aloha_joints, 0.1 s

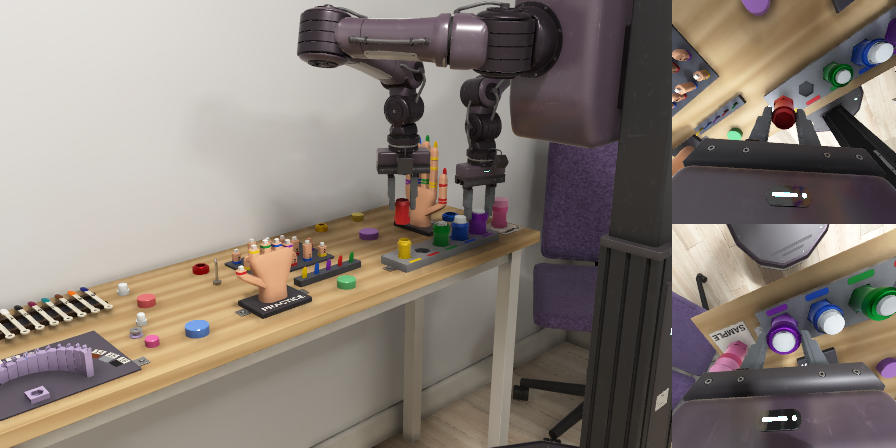R joints 91 31 -122 113 -60 -12 6, 367 -118 826, 0 0 -100, 29 96 1, 48. L joints 93 36 -110 115 -72 -6 128, 389 121 892, 0 0 -100, -64 -77 0, 34. Torso joints 758. Base. Camera -686 1259 1364, 71 -63 -31, -66 -75 -1
[1.625, 0.629, -1.923, 2.016, -1.257, -0.104, 2.235, 0.31, 1.586, 0.547, -2.129, 1.978, -1.047, -0.204, 0.096, 0.43, 0.758, 0.000, 0.000, 0.000]

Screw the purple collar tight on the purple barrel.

[1.622, 0.628, -1.925, 2.013, -1.254, -0.107, 2.233, 0.27, 1.525, 0.574, -2.063, 1.966, -1.098, -0.236, 0.576, 0.40, 0.760, 0.000, 0.000, 0.000]
